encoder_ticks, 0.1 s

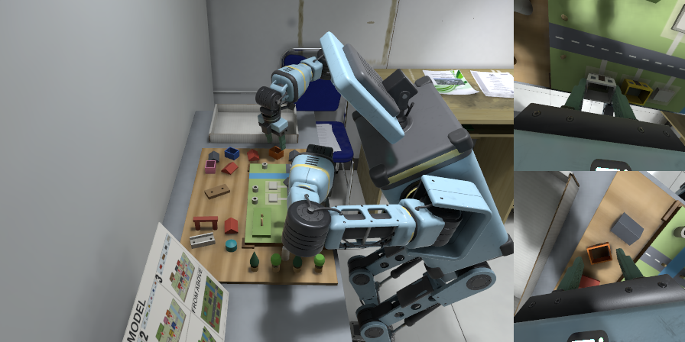R joints 148 58 -116 111 -78 93 4, 453 -342 73, -14 -15 -98, -70 71 0, 60. L joints 132 20 -93 127 98 -85 106, 339 38 64, 0 0 -100, 1 -100 0, 45. Torso joints 331. Base. Camera 473 1008 952, 3 -80 -60, -100 -3 -1
3730,2713,725,3313,1155,3110,2095,60,3547,2281,991,3493,3158,1080,3259,45,331,0,0,2048

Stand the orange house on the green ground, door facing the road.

3716,2713,722,3314,1144,3098,2097,60,3543,2281,988,3493,3152,1082,3259,40,331,0,0,2048
